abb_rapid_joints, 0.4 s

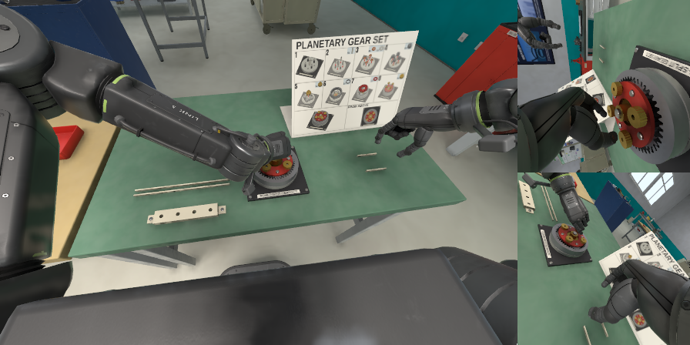R joints 124 106 -102 133 101 -74 -6, 351 -341 182, 1 0 -100, 82 58 1, 25, tips 12 13 105, 12 66 106, 5 36 62, -9 33 55, -18 33 50. L joints 112 13 -118 126 27 -53 46, 438 -87 104, 70 5 -71, -7 100 0, 18, tips 13 -18 104, 12 -60 106, 5 -37 62, -8 -34 56, -18 -33 49. Torso joints 645. Base. Head -7 57. Camera 122 -10 482, 54 -6 -84, -12 -99 0
T_ROB_R: MoveAbsJ [124.3,105.7,-102.2,132.7,101.3,-74.2,-5.6], vmax, fine, tool0;
T_ROB_R: g_MoveTo 25.0;
T_ROB_R: Set_thumb [12.5,13.4,104.6];
T_ROB_R: Set_index [12.4,65.8,105.7];
T_ROB_R: Set_middle [5.1,36.2,62.1];
T_ROB_R: Set_ring [-8.7,33.5,55.3];
T_ROB_R: Set_little [-18.1,32.9,50.2];
T_ROB_L: MoveAbsJ [111.7,12.8,-118.2,125.9,27.2,-52.7,46.2], vmax, fine, tool0;
T_ROB_L: g_MoveTo 18.0;
T_ROB_L: Set_thumb [13.1,-17.8,104.1];
T_ROB_L: Set_index [12.4,-60.4,105.6];
T_ROB_L: Set_middle [5.5,-36.5,62.1];
T_ROB_L: Set_ring [-8.4,-34.0,55.5];
T_ROB_L: Set_little [-18.2,-33.4,49.0];
Set_torso [644.9];
Set_base [0.0,0.0,0.0];
Set_head [-6.7,56.9];

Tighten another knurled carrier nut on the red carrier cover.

T_ROB_R: MoveAbsJ [124.4,105.5,-102.1,132.8,101.3,-74.2,-5.3], vmax, fine, tool0;
T_ROB_R: g_MoveTo 25.1;
T_ROB_R: Set_thumb [12.6,13.4,104.6];
T_ROB_R: Set_index [12.4,65.9,105.7];
T_ROB_R: Set_middle [4.8,36.8,61.7];
T_ROB_R: Set_little [-17.9,32.9,50.3];
T_ROB_L: MoveAbsJ [107.4,-2.8,-111.6,122.3,35.7,-77.1,56.5], vmax, fine, tool0;
T_ROB_L: g_MoveTo 17.9;
T_ROB_L: Set_thumb [13.6,-17.7,104.1];
T_ROB_L: Set_index [12.4,-60.0,105.5];
T_ROB_L: Set_middle [5.4,-36.6,62.3];
T_ROB_L: Set_ring [-8.4,-34.0,55.2];
T_ROB_L: Set_little [-18.3,-33.4,49.6];
